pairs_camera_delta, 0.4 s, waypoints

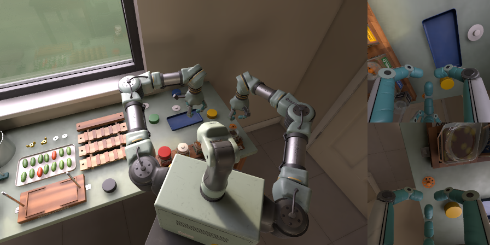R 276 -28 1140, -1 65 76, -96 -23 19, 25, tips 0 -21 132, 18 10 132, -18 10 132. L 50 -51 1101, -1 65 76, -57 -63 53, 25, tips 0 20 133, 18 -10 133, -17 -10 132. Base. Camera 929, 1 -65 -76

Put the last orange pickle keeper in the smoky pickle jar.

R: position x=+0 y=+27 z=+30 rotation rx=+0.4 ry=-3.3 rz=-4.0 thumb thumb_x=+0 thumb_y=+1 thumb_z=+0 index index_x=-1 index_y=+0 index_z=+0 middle middle_x=+0 middle_y=-1 middle_z=+0 | L: position x=+0 y=+0 z=+0 grip=-1 thumb thumb_x=+0 thumb_y=+0 thumb_z=-1 index index_x=+0 index_y=+0 index_z=+0 middle middle_x=+0 middle_y=+0 middle_z=+0 | base forward=+0 left=+0 turn_left=+0.0
